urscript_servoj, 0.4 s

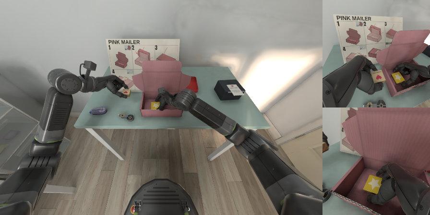R joints 58 25 -57 101 37 -61 72, 554 28 798, -2 57 -82, 100 3 0, 46, tips 15 5 124, 15 88 126, 6 44 67, -10 42 59, -22 41 53. L joints 45 36 -12 111 61 -81 47, 538 172 915, 0 -64 -77, -100 0 0, 21, tips 15 -20 124, 15 -69 125, 6 -44 65, -10 -42 58, -21 -41 52. Torso joints 192. Base. Head 0 42. Camera 151 1 1269, 63 0 -77, 0 -100 0
servoj([1.0065, 0.4278, -0.9923, 1.7609, 0.6395, -1.0681, 1.2631]) # right
rq_move(133) # right
set_thumb([0.015, 0.005, 0.124]) # right
set_index([0.015, 0.088, 0.126]) # right
set_middle([0.006, 0.044, 0.067]) # right
set_ring([-0.010, 0.042, 0.059]) # right
set_little([-0.022, 0.041, 0.053]) # right
servoj([0.7836, 0.6268, -0.2169, 1.9428, 1.0700, -1.4174, 0.8193]) # left
rq_move(198) # left
set_thumb([0.015, -0.020, 0.124]) # left
set_index([0.015, -0.069, 0.125]) # left
set_middle([0.006, -0.044, 0.065]) # left
set_ring([-0.010, -0.042, 0.058]) # left
set_little([-0.021, -0.041, 0.052]) # left
set_torso([0.192])
set_base([0.000, 0.000, 0.0000])
set_head([0.0001, 0.7319])

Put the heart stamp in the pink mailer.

servoj([1.0498, 0.4621, -0.9544, 1.8200, 0.7032, -1.1366, 1.2613]) # right
rq_move(130) # right
set_thumb([0.015, 0.004, 0.124]) # right
set_index([0.015, 0.089, 0.125]) # right
set_middle([0.006, 0.044, 0.073]) # right
set_ring([-0.010, 0.041, 0.065]) # right
set_little([-0.022, 0.040, 0.058]) # right
servoj([0.8029, 0.5571, -0.2901, 1.9506, 0.9919, -1.4045, 0.8716]) # left
rq_move(237) # left
set_thumb([0.015, -0.027, 0.123]) # left
set_index([0.015, -0.061, 0.123]) # left
